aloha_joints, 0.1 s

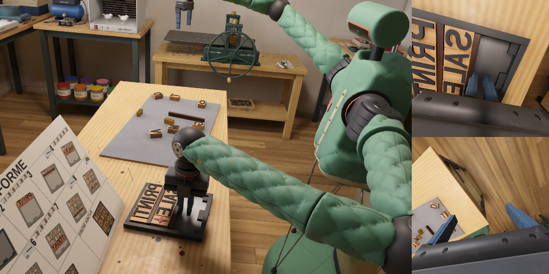R joints 123 52 -110 75 -72 101 -146, 857 -498 300, 0 0 -100, -22 -98 0, 110. L joints 101 87 -100 119 91 -90 -58, 590 549 19, 0 0 -100, -100 0 0, 13. Torso joints 528. Base. Camera 456 1271 652, 11 -87 -48, -98 -17 8
[1.771, 1.514, -1.749, 2.070, 1.588, -1.572, -1.011, 0.11, 2.148, 0.902, -1.921, 1.308, -1.265, 1.767, -2.542, 1.00, 0.528, 0.000, 0.000, 0.000]

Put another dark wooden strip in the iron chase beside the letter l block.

[1.770, 1.508, -1.747, 2.063, 1.587, -1.571, -1.012, 0.11, 2.148, 0.902, -1.920, 1.309, -1.265, 1.767, -2.542, 1.00, 0.528, 0.000, 0.000, 0.000]
